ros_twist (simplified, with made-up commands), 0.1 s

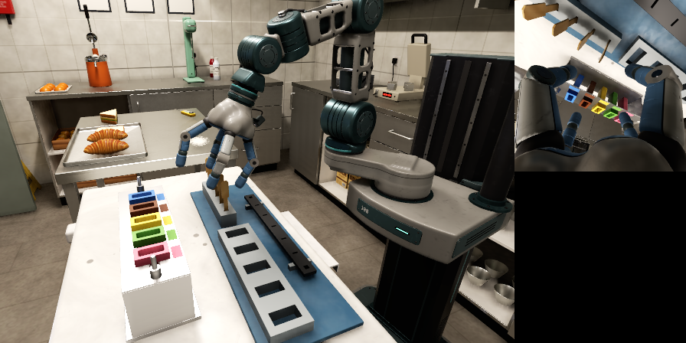R 538 -151 1022, 43 -6 -90, 38 92 12, 112, tips 0 -64 157, 67 0 158, 0 67 158, -67 0 158. Base. Camera 776 420 1297, -48 -77 -41, -85 53 0

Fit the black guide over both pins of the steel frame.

twist: {linear: {x: -0.119, y: 0.086, z: -0.041}, angular: {x: 0.31, y: 0.36, z: -0.59}}
gripper: {position: 0.091}
thumb: {thumb_x: 0.000, thumb_y: 0.039, thumb_z: 0.001}
index: {index_x: -0.032, index_y: 0.000, index_z: 0.000}
middle: {middle_x: 0.000, middle_y: -0.025, middle_z: 0.000}
ring: {ring_x: 0.032, ring_y: 0.000, ring_z: 0.000}
cmd_vel: {linear: {x: 0.000, y: 0.000}, angular: {z: 0.00}}
